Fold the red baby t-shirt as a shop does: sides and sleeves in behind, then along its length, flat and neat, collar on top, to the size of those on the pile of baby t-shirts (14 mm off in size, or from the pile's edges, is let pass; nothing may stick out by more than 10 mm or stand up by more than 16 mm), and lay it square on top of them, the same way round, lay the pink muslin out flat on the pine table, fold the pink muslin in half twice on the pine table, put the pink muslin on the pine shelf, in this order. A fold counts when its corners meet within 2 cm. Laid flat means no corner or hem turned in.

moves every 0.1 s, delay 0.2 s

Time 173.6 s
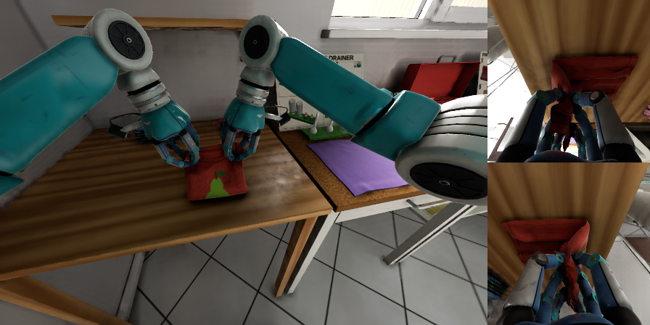C537 R494552331473596494449480416007t500489621i509500621m500510621r490500621e563523291 L470552325527596506419520555006t500510620i510500621m500490621r491500621e425524260 E489537

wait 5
R500493502499500499500 L499493501
R499488505498500499500 L498488504499500500500
R498486508498500500500 L497486509498500500500
R498488511498500500500 L497488512497500499500
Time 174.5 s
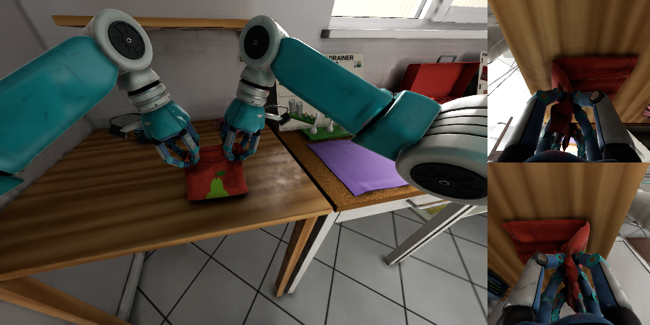C537 R494552332473596494449480417007t500489621i509500621m500510621r490500621e562523292 L470551325527596506419520555006t500510620i510500621m500490621r490500621e425524261 E489537

R497494514 L496493514
R496500516 L495499515
R496505517500500500500 L495505516
R497508517 L496507517
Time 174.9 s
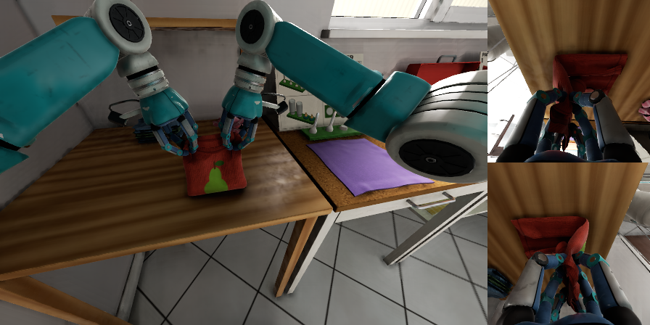C537 R493548336474596491448478417007t500489621i509500621m500510621r490500621e559518296 L468547330528596503419522554006t500510620i510500621m500490621r491500621e426519265 E489537

R497509516 L496509517501500500500
R497510515502500500500 L496510515502500501500
R497512513503500501500 L497512513502500501500
R498514512 L497514511502500500500
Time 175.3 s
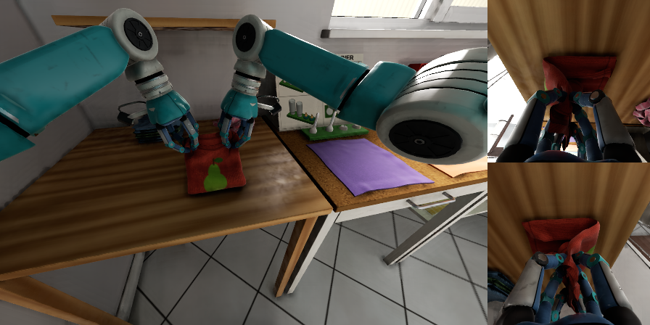C537 R491551343474596491448478417007t500489621i509500621m500510621r490500621e556514298 L466551337528596503419522554006t500510620i510500621m500490621r491500621e427514269 E489537

R499515511502500500500 L497515510503500500500
R498515509503500500500 L497515509503500501500
R499515507503500501500 L498515507503500501500
R499514505503500501500 L499514505
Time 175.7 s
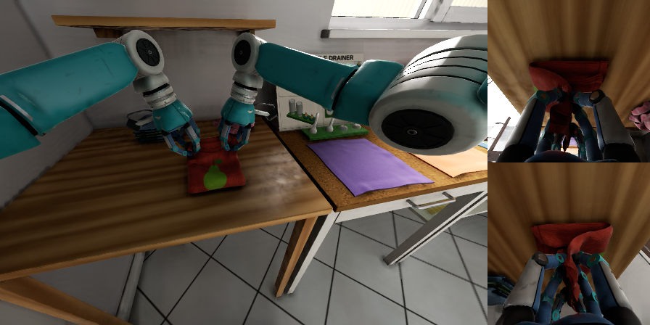C537 R490558349473596493448480417007t500489621i509500621m500510621r490500621e553511299 L465557342527596505419520555006t500510620i510500621m500490621r491500621e429512271 E489537

R500512503 L499512503502500500500
R500508502 L499508502
R500504501501500500500
hold
